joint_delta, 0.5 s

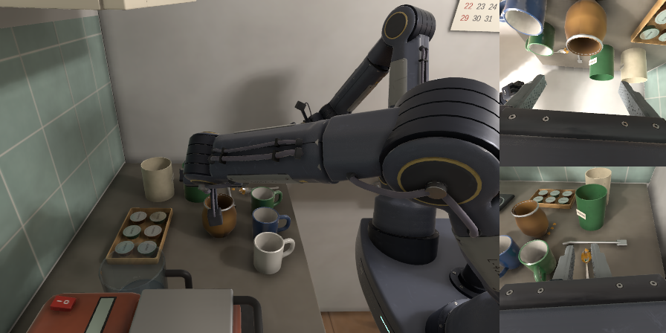R joints 80 7 16 125 76 54 36, 370 -428 140, 86 24 -45, 26 -96 0, 24. L joints -22 48 7 75 29 47 -82, 521 -162 196, 0 -76 -65, 100 0 0, 110. Torso joints 557. Camera 479 435 563, -5 -88 -48, -100 3 3

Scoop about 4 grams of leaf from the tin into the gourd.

done
